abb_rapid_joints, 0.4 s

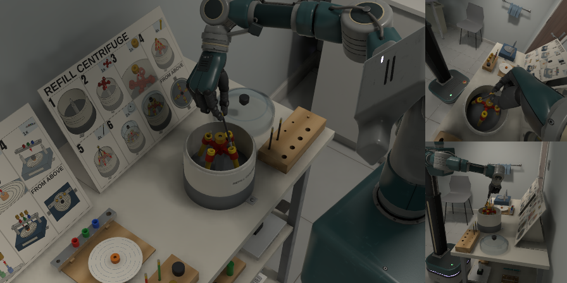R joints 93 35 -105 59 140 -90 -75, 550 -149 245, -34 -6 -94, -19 98 1, 0, tips 15 37 124, 17 54 126, 7 44 71, -10 40 63, -21 39 57. Torso joints 752. Base. Camera -114 509 1169, 49 -47 -74, -68 -73 1
MoveAbsJ [92.7,34.7,-105.5,59.5,139.9,-89.7,-74.7], vmax, fine, tool0;
g_MoveTo 0.0;
Set_thumb [15.0,37.1,124.3];
Set_index [16.9,54.4,125.6];
Set_middle [6.6,43.9,70.7];
Set_ring [-9.7,40.4,63.0];
Set_little [-20.9,39.1,56.9];
Set_torso [752.0];
Set_base [0.0,0.0,0.0];

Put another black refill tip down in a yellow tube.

MoveAbsJ [91.4,35.4,-105.3,60.7,139.2,-88.3,-75.0], vmax, fine, tool0;
Set_thumb [15.6,40.4,123.4];
Set_index [17.3,51.5,124.7];
Set_middle [6.6,43.8,71.3];
Set_ring [-9.8,40.6,62.9];
Set_little [-20.6,39.1,56.7];
